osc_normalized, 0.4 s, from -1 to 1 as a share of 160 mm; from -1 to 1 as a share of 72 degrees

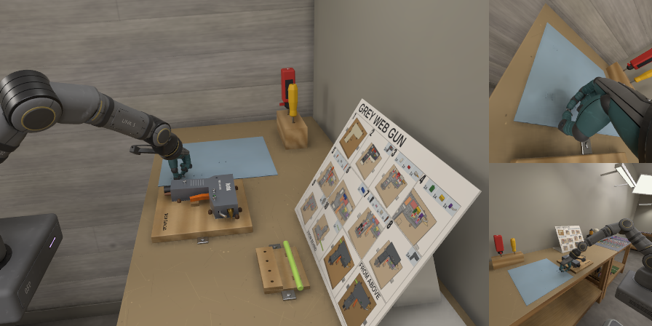R 478 324 10, 3 5 -100, 46 88 6, 1, tips 15 28 90, 16 46 92, 6 36 59. Base. Camera 579 -752 535, 6 91 -42, 99 -10 -6

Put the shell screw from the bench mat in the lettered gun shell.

[0.003, -0.003, 0.052, 0.000, 0.000, 0.000, 0.99, 0.000, 0.000, 0.000, 0.000, 0.000, 0.000, 0.000, 0.000, 0.000, 0.000, 0.000, 0.000]
